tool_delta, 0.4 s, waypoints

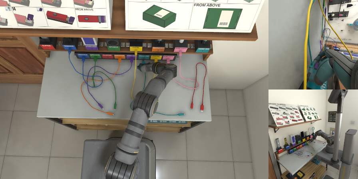R 51 1130 499, -14 71 69, -98 0 -20, 6, tips 15 26 91, 15 51 92, 5 38 53. Base. Camera 1145, 0 96 29, 100 0 0

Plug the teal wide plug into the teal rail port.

R495502486515500515494t501509496i502490495m500500499 B500500500
